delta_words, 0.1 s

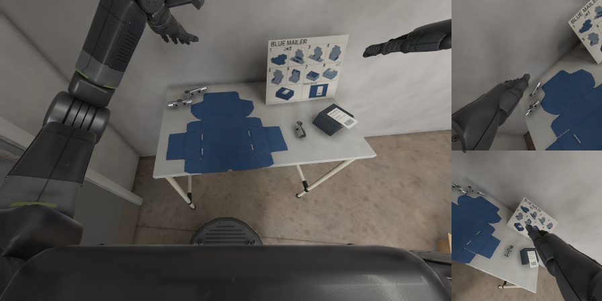R 341 193 286, 0 100 0, 0 0 100, 29, tips 57 103 74, 27 140 101, 4 154 102, -18 145 98, -40 123 85. L -143 258 511, 0 100 0, 0 0 -100, 31, tips 62 -100 75, 26 -140 101, 4 -152 103, -17 -142 100, -39 -121 88. Base. Head 0 55. Camera 588, 0 84 54, 100 0 0

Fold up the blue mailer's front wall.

R tipaway 0 close 1t500500500i500503496m500500500r500500499l500499501 L right 0 tipaway 0 close 17t493506509i502508508m501547524r501523515l501509507 B500500500
